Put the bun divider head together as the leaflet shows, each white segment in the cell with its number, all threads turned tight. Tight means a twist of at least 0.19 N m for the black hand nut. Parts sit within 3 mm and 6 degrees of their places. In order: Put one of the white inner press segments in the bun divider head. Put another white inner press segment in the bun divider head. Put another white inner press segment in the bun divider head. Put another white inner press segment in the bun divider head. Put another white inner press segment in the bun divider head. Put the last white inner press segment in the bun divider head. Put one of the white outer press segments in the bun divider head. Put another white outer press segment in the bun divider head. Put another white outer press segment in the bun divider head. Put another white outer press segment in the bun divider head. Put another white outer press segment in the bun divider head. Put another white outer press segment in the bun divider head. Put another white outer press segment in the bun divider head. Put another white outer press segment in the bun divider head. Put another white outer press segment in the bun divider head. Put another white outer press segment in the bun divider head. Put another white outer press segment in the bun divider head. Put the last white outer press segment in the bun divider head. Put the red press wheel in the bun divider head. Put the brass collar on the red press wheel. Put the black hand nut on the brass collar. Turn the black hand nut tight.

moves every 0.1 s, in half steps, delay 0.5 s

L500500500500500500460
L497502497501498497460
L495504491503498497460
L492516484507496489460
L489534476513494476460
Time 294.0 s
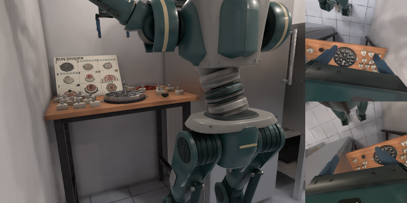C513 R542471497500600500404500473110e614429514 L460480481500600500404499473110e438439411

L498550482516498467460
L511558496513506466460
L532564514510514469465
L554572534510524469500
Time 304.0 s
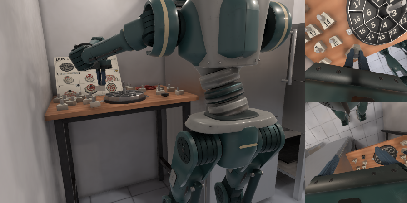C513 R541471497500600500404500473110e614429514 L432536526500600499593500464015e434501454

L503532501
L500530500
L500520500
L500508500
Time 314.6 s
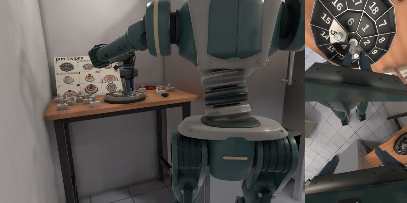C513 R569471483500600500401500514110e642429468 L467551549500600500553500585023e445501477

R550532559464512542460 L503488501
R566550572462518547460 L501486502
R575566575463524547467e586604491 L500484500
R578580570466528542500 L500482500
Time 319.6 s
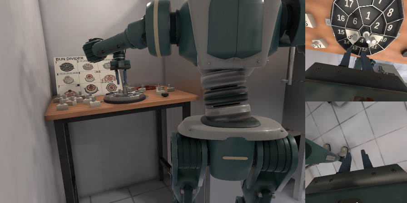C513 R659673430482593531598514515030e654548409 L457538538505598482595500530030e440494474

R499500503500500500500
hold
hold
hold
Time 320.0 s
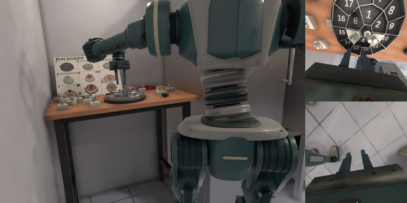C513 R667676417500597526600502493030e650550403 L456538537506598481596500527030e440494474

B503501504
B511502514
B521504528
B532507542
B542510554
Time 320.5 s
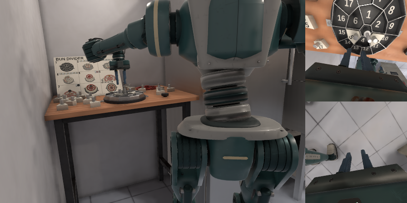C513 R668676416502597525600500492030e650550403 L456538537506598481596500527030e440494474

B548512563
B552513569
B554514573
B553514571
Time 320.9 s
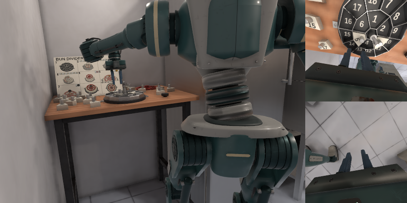C513 R667676429500597525600500498030e650550411 L449538537507598482594500533030e437494473

B550513567
B545511559
R502500499 B538509551
B528507538
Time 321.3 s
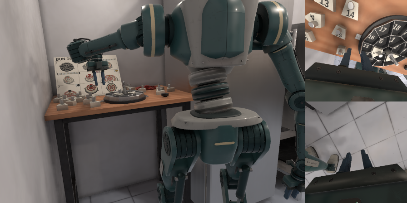C513 R660676466496597525599500515030e645550449 L427538536510598483588500548030e425494470

B517504523
B507501510
hold
hold
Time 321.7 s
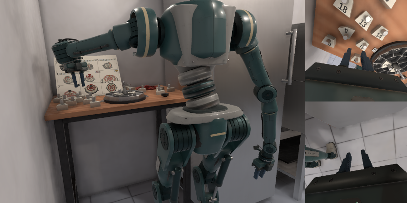C513 R641676513491597523593500537030e633550489 L398538528513598486574500567030e413494464

hold
hold
hold
hold
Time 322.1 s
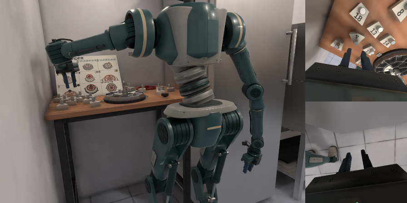C513 R635676524489597522591500542030e625550503 L391538524514598487570499571030e408494461

L496510499
L493522498
L495538498
L497550499498500501500
L499556498
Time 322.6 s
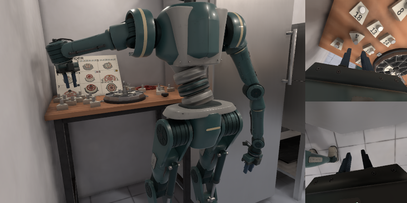C513 R635676524489597522591500542030e626550503 L391538524514598487570500571030e408494461

L500552500
L500538500
L500524500500500500479
L500512500
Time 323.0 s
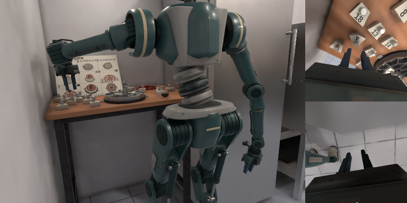C513 R635676524489597522591500542030e626550503 L390541524514598487570500571030e409495461

hold
hold
hold
hold
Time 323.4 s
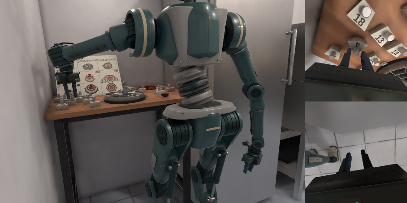C513 R635676524489597523591500542030e626550503 L390554524514598486570500571030e409499462

L500496500
L504482501500508500500
L514462504500520500500
L530430506500546500500
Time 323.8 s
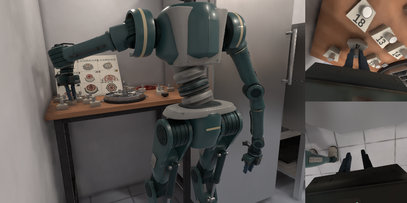C513 R635676524489597523591500542030e626550503 L390555524514598486570500571015e409499462

L546406511500570500500
L556408514500584500500e495468510
L560426513499590498500e494460513
L560458513499590498500e497474510
L560484515499590498500e500488511
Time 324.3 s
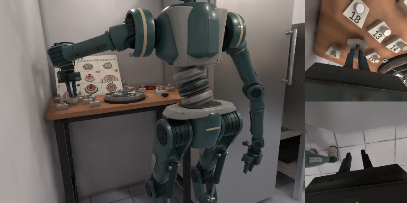C513 R635676524489597523591500542030e626550503 L392549524512598484578500563015e409498461

L561498517499592498500e500488511
L559500517499590498500e500490513
L561500517499592498500
L564500518502592499500
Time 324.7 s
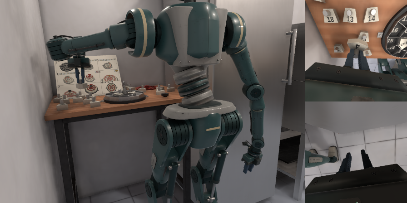C513 R635676524489597523591500542030e626550503 L404531527500598480600501503015e408491463

L562500519502590499500
L562500519499590498500
L564500520499592498500
L564500518500590500500
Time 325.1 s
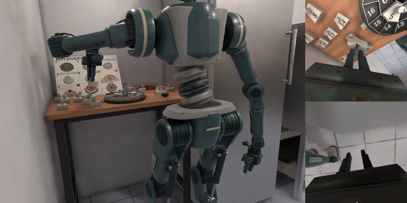C513 R635676524489597523591500542030e625550503 L417531531488598484579500438015e408488466

L564500518500590500500
L564500520502592499500
L566500519501592497500
L567498517499590498500e503496520
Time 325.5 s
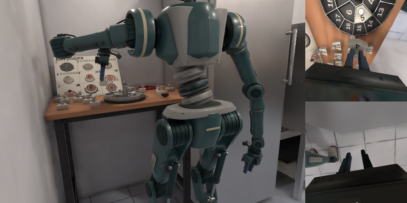C513 R635676524489597522591500542030e625550503 L431531535481598496520500402015e409489470

L565500515500588500500
L558506516500580500500
L544532512500560500500
L525554506502536499500
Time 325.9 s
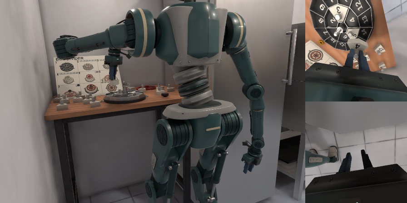C513 R635676524489597522591500542030e625550503 L445531539482598509453500412015e410490474

L513554500
L502540499500504500500
L500522500
L500510500
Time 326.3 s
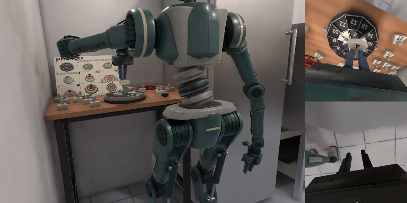C513 R635676524489597523591500542030e626549503 L458532543491598517410499456015e411490479

hold
hold
hold
L498504501
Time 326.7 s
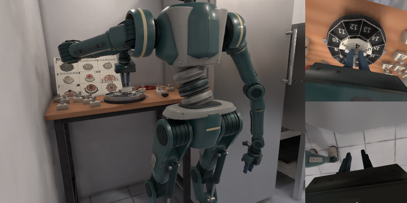C513 R635676524489597523591500542030e626549503 L460542543493598518406500467015e412495479

L496510501
L497520499501500502500
L499526498
L502530499
L500528500
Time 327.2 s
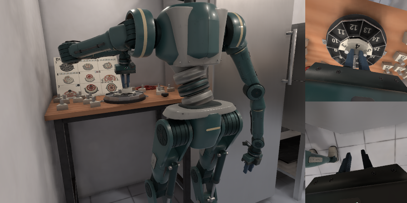C513 R635676524489597523591500542030e626549503 L461543543493598518406500467015e412495479

L500518500
L500508500500500500510
L500504500500500500508
hold
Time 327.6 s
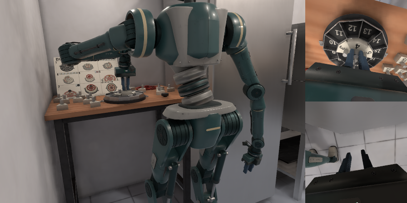C513 R635676524489597523591500542030e626549503 L460548543492598519406499466015e412497479

hold
hold
hold
hold
hold
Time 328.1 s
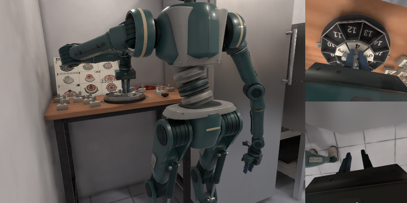C513 R635676524489597523591500542030e626549503 L460551543492598519406499467015e412498478

L500496500
L500484500
L500468500
L503460503
L510460509500500500507
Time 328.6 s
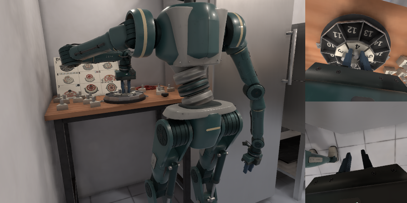C513 R635676524489597523591500542030e626550503 L460552543492598518406499467023e412499478

L533476529
L558494552498502501500
L583500575
L599500588500502500500
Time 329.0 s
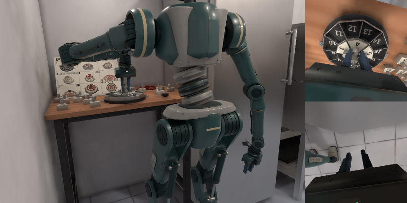C513 R635676524489597523591500542030e626549503 L460547543492598519406499466023e412497478

L607500594502504499500
L607500594502504499500
L605500594
L606500596502504499500
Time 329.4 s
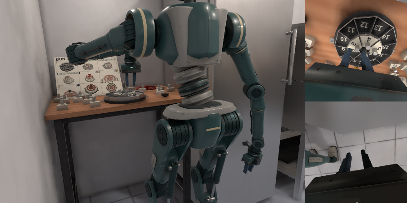C513 R635676524489597522591500542030e626549503 L469543551492598518405498467030e416497489

L605500594502504499500
L605500593502504499500
L596502587
L587506578
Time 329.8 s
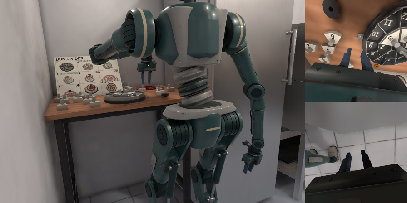C513 R635676524489597522591500542030e626549503 L492543572493598518405498469030e434498513

L562510555503502501500
L535516534
L513514519504502499500
L505508507
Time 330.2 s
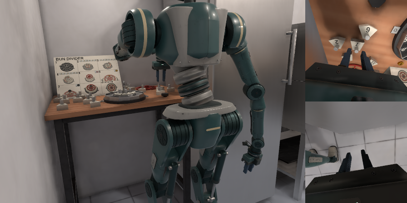C513 R635676524489597522591500542030e626549503 L516543592493598518404498472030e461495529

L501504502
hold
hold
L500508500
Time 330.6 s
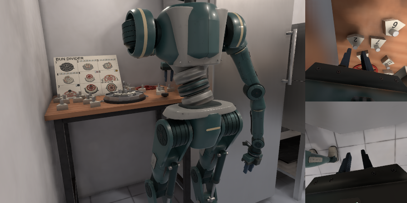C513 R635676524489597522591500542030e626549503 L527545602493598518404498473030e484492533

L501518497
L501530497
L500536500
L500532500
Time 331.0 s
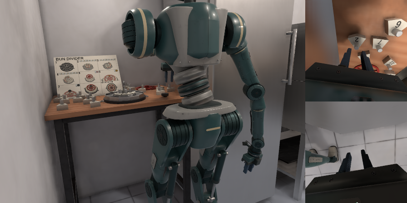C513 R635676524489597523591500542030e626549503 L528546603494598519404499473030e484493533

L500524500500500500479
L500512500
hold
hold
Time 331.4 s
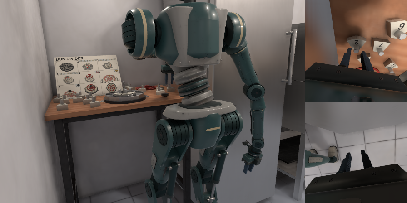C513 R635676524489597523591500542030e626549503 L528551603493598519404499473030e485495533

L500498500
L500484500
L497462499500498500500
L483432489500486500500
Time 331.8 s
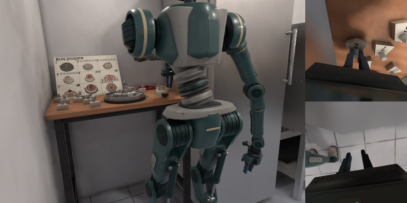C513 R635676524489597522591500542030e626549503 L528555603493598519404499473016e485497533

L464412477499470498500e448470503
L434428457499444498500e424484495
L407458440498422501500e408500486
L393480430498410501500e402514475
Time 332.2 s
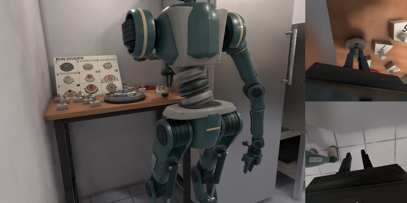C513 R635676524489597522591500542030e626549503 L528553602493598519404499473015e485496533

L387494425498404501500e398500468
L389500425497406499500e399472466
L388500423497404499500e398458457
L391500424497404499500e406460450
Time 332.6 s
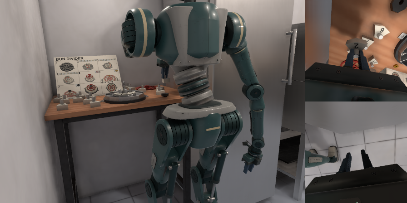C513 R635676524489597523591500542030e625550503 L517537595488598517417500445015e474491533

L392502421498404501500e411476440
L398502426498408501500e418478436
L404502432498416501500e428486434
L430512451497438499500e450502448
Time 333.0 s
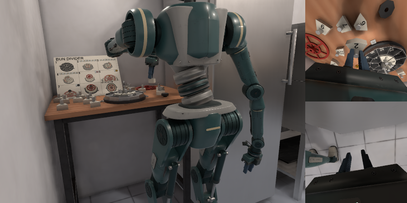C513 R635676524489597523591500542030e625550503 L493536579481598506472501404015e451490526

L458526470498462501500
L483532487500482500500
L495532498
L499520498500500500500
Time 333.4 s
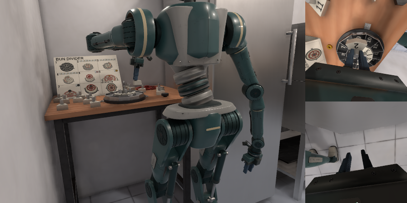C513 R635676524489597523591500542030e625550503 L473536565481598494533501406015e432483513

L500510500
hold
hold
hold
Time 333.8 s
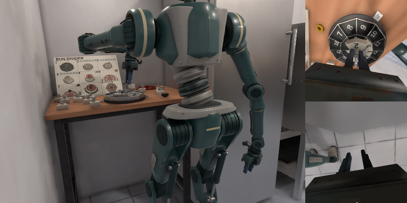C513 R635676524489597523591500542030e626550503 L462541557484598488562500421015e424485505

L498502501
L498508501500502500500
L498518501
L498526501
L500528500
L500526500
